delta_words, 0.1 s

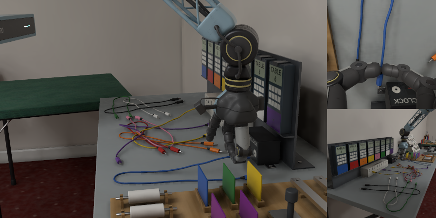R 164 372 879, -1 100 9, -15 -9 99, 0, tips 0 -13 157, 30 115 165, 0 10 160, -30 114 165. Base. Camera 411, -1 27 96, 100 3 0

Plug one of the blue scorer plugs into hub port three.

R up 10 away 3 tipaway 1t500503498i500500500m500495497r500500500
